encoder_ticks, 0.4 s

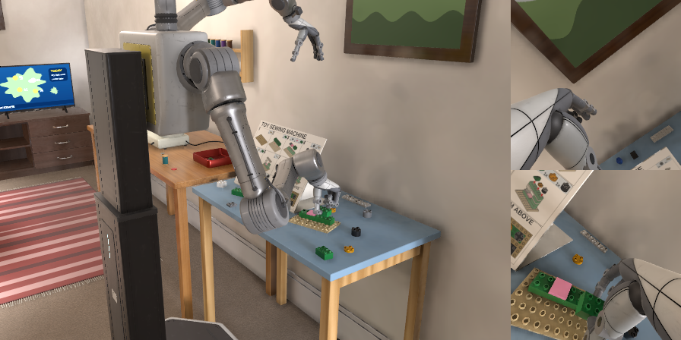R joints 2 29 -36 115 2 -67 40, 504 -208 56, -1 1 -100, 99 12 -1, 13, tips 16 29 122, 23 70 123, 7 48 68, -11 46 61. L joints 110 51 -79 95 -99 79 -110, 622 44 555, 0 0 -100, -100 0 0, 104, tips 9 10 133, 25 -112 135, 6 -113 135, -11 -113 131. Torso joints 816. Base. Camera -511 -1299 687, 53 79 -31, 83 -56 -1
2068,2383,1633,3352,2073,1283,2501,13,16,29,122,23,70,123,7,48,68,-11,46,61,3294,2628,1144,3129,927,2952,791,104,9,10,133,25,-112,135,6,-113,135,-11,-113,131,816,0,0,2048

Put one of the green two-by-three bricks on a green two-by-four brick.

2081,2353,1635,3312,2040,1283,2523,0,19,51,115,22,48,113,7,47,68,-11,45,61,3294,2629,1144,3129,927,2952,792,104,9,10,133,25,-112,135,6,-113,135,-11,-113,131,816,0,0,2048
